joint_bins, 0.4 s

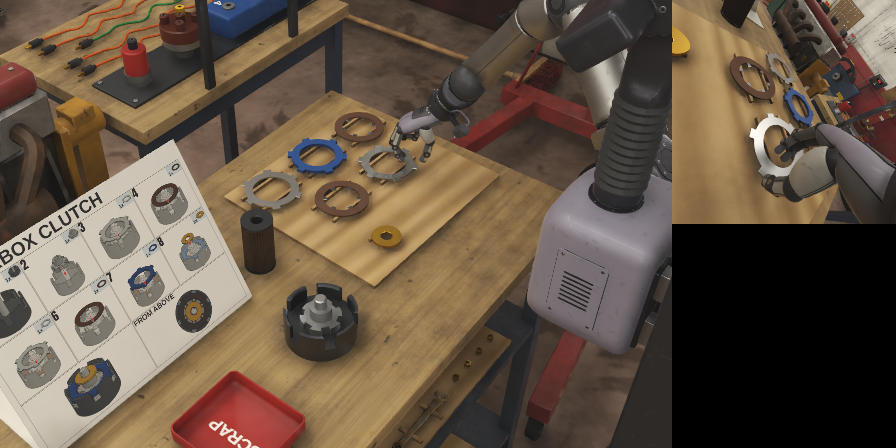R joints 134 29 -8 97 58 -18 -109, 527 -280 884, -2 -1 -100, 90 43 -2, 28, tips 13 19 104, 20 60 105, 5 59 106, -8 34 56. Torso joints 772. Base. Camera -187 890 1938, 45 -59 -67, -79 -61 0

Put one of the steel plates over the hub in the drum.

122 135 133 127 137 132 111 89 128 128 128 128 128 128 128 128 128 128 128 128 128 128 128 128
